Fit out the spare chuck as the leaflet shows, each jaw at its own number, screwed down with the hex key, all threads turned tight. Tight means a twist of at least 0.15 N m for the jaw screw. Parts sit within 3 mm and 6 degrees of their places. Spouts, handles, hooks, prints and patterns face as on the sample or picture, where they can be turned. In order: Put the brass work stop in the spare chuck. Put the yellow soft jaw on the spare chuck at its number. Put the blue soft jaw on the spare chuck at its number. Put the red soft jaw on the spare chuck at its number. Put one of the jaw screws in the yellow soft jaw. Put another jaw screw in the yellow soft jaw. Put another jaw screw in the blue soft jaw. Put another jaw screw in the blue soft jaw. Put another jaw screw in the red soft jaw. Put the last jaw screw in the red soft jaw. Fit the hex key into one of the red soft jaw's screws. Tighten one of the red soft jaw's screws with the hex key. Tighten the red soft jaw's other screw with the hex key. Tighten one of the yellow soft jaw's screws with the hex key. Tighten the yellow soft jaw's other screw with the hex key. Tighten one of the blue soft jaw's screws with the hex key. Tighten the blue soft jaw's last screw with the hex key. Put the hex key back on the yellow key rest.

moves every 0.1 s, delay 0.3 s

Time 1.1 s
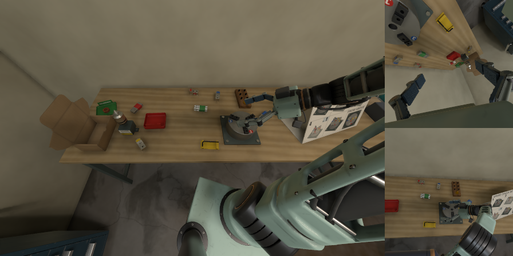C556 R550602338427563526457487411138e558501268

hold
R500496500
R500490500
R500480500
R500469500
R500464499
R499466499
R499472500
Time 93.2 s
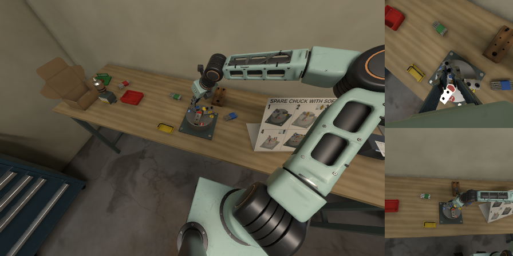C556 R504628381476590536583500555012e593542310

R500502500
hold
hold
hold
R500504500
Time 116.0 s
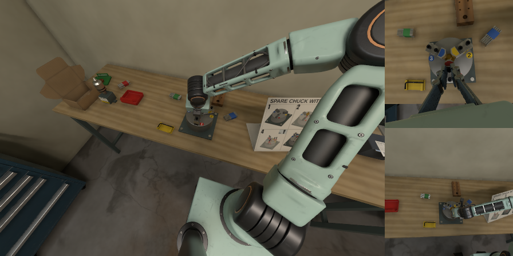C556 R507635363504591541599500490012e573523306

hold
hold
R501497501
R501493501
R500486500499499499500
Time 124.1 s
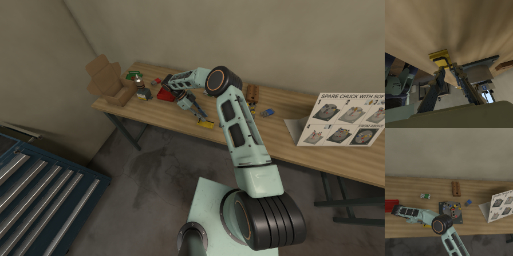C556 R518660375567570476534500594026e526568338

hold
R501501500
R500500500500500500474
R500500500
hold
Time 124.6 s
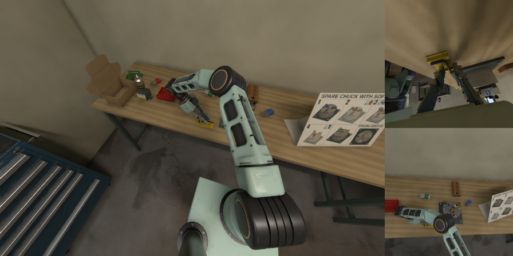C556 R521664374567570476534500594026e529569339

hold
hold
hold
hold
hold
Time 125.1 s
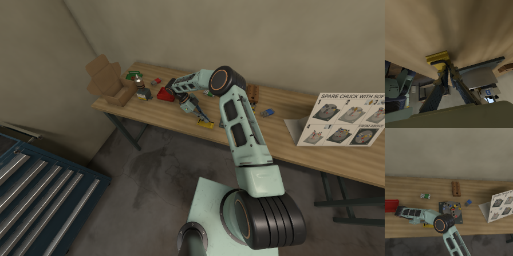C556 R521664374567570476534500594006e529569339

R500497500
R500493500
R501486500501500502500
R502480499502500505500
R504474499504500509500e528468493
R507472499505501512500
R512472498506501515500
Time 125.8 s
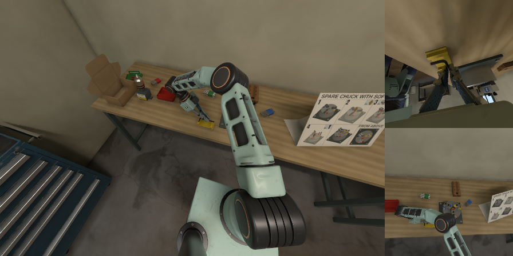C556 R521659374566572477534499594006e530566338

R514473497506501516500
R517473496507501517500
R518476497507500517500
R520477496507500517500
R521478496506501517500e545475463
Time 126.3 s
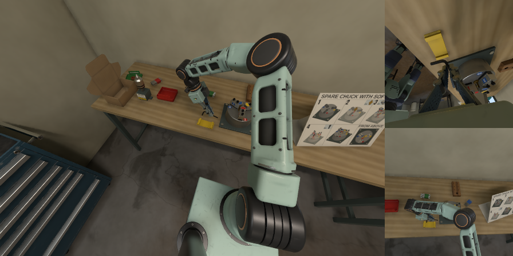C556 R527645373545588485535498594006e549545330

R523478496506501517500e545479461
R523479496506501517500e542483459
R524479495507501517500e541486456
R524480495507500517500
R524481495506500517500
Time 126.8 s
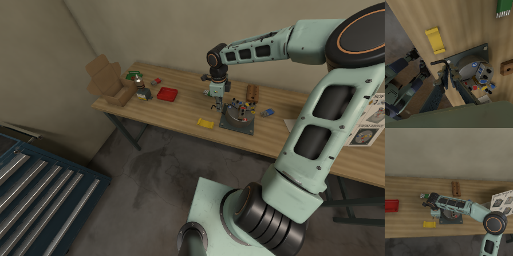C556 R538632371515599497537497593006e574528311

R524481495506501517500
R525481495506501517500
R525481495506500517500
R525482496506500517500e539525463
R525482495507501517500e538530464
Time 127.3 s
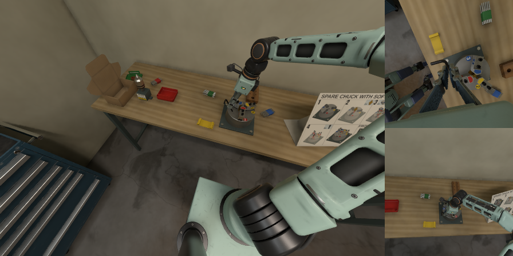C556 R550621369483598511539497592006e595525287

R527485495507501517500
R527489495506500517500
R524498496506500517500
R520507496505500515500
R514515497504500512500
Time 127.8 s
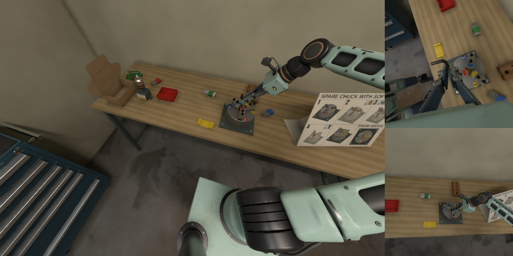C556 R564611367453586523541498591006e615538267

R508518498503500508500
R504516499
R501510499
R499505500500500500500
hold
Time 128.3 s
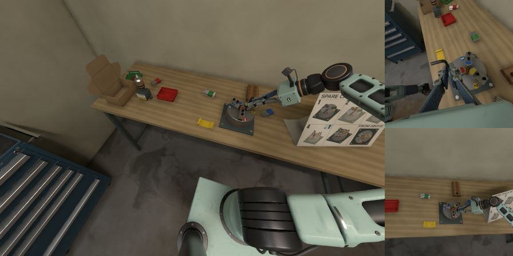C556 R573617365436571529541500591006e627557258

R500501500
hold
hold
hold
R499503500
R498507500500501499500
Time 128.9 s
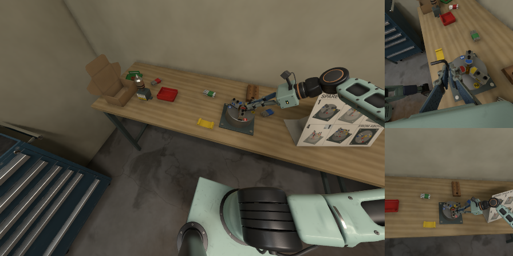C556 R573619365436571529541500591006e627559257

R497509500
R499507500
R500505500
hold
hold
hold
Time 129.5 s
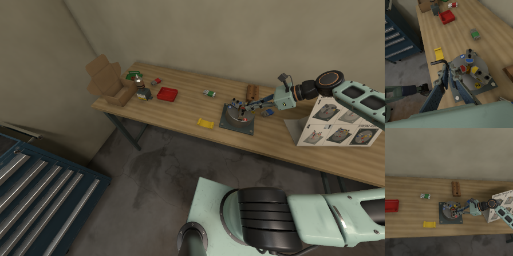C556 R572622365436571530542499591006e627560258

hold
R499502500
R499504500
R499504500
R500503500
R500502500
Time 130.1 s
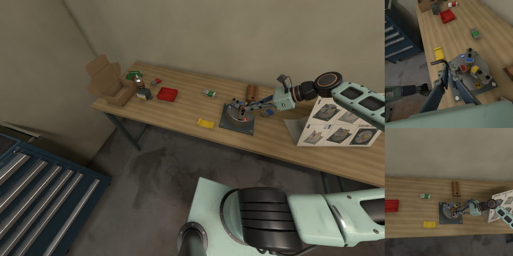C556 R572623365436571530542499591006e628560258

R500503500
R500504500
R500503500
hold
R500501500
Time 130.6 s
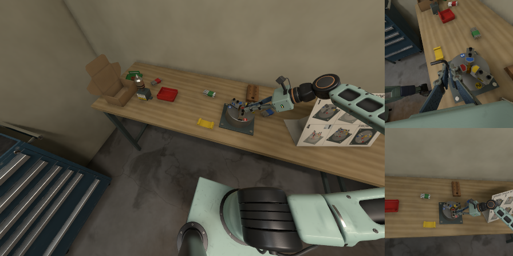C556 R572625365436571530542499591006e628561258

hold
hold
R500501500499500500521
hold
hold
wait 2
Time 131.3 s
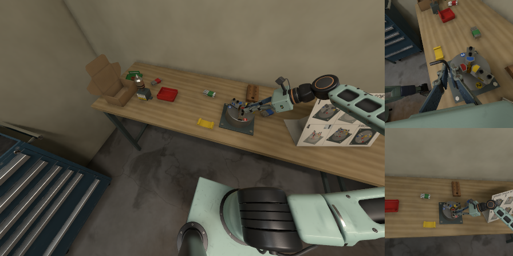C556 R572625365436571529542500591014e628561258

hold
R501499499
R503496498
R507492497
R510488496500500499500
R511488495499500497500
R510489498497500494500
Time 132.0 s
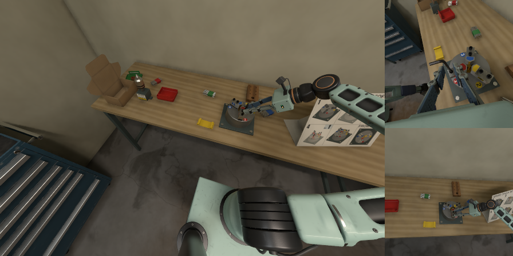C556 R572625365436571529542500591027e628561258

R507492501495500490500e490477511
R504495503493500486500
R503496504492500483500
R503495504492500483500
R503495504492500484473
